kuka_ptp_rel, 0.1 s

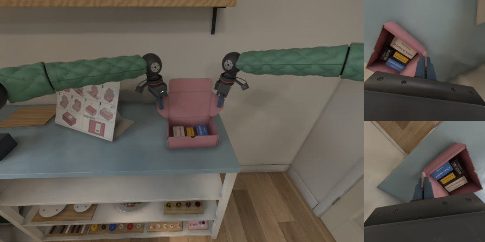R joints 109 43 -113 96 104 -72 -15, 847 -215 159, 6 12 -99, -90 44 0, 2. L joints 96 34 -95 95 94 -81 1, 837 77 159, 6 -11 -99, 86 51 0, 2. Torso joints 605. Base. Head -2 35. Camera 152 -4 561, 81 -3 -58, -3 -100 0

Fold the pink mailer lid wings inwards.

R: PTP_REL {A1 0.68, A2 0.05, A3 -0.82, A4 1.36, A5 -1.27, A6 1.01, A7 8.33}
R: GRIP(0.0)
L: PTP_REL {A1 0.34, A2 -0.16, A3 -0.55, A4 1.19, A5 -1.52, A6 0.31, A7 8.33}
L: GRIP(0.3)
